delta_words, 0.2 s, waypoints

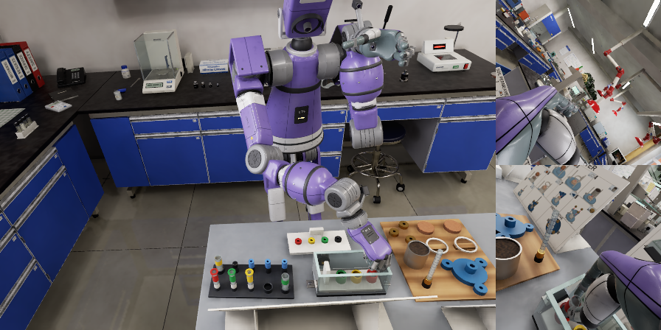R 292 738 549, 10 100 2, 53 -4 -85, 7, tips 15 32 124, 15 62 125, 7 45 62, -10 43 55. L 251 203 687, -58 -7 -81, -81 4 58, 96, tips 15 12 123, 21 -106 124, 4 -106 125, -13 -107 122. Base. Camera 1670, -4 58 82, 100 7 0

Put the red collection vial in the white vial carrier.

R down 1 tipaway 0 open 1t500499500i500501500m500500500r500500500 L right 0 B500500500
